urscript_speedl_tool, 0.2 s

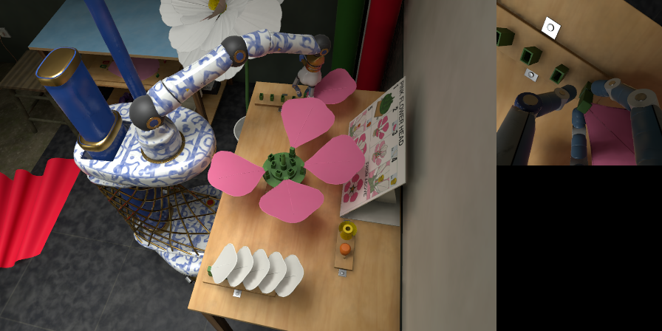R 106 1114 1098, -22 98 4, 95 22 -21, 25, tips 0 -12 147, 22 12 147, -21 12 147. Base. Camera 1933, -9 82 56, 99 11 0

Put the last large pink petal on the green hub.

speedl(in_tool([-0.002, 0.004, 0.002, 0.00, 0.00, 0.00]), a=5)
rq_move(210)
set_thumb([0.000, 0.000, 0.000])
set_index([0.000, 0.000, 0.000])
set_middle([0.000, 0.000, 0.000])
set_base([0.000, 0.000, 0.00])
